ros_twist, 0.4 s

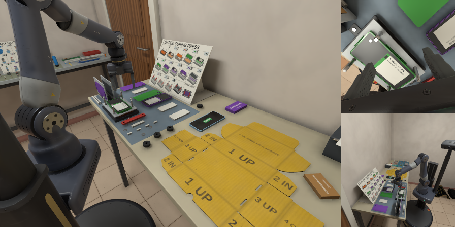R 396 -214 112, 0 0 -100, 9 -100 0, 82. Base. Camera -473 -384 445, 86 -5 -51, -10 -99 -7

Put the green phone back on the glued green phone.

twist: {linear: {x: 0.130, y: -0.129, z: -0.025}, angular: {x: 0.01, y: 0.01, z: -1.41}}
gripper: {position: 0.082}
cmd_vel: {linear: {x: 0.000, y: 0.000}, angular: {z: 0.000}}
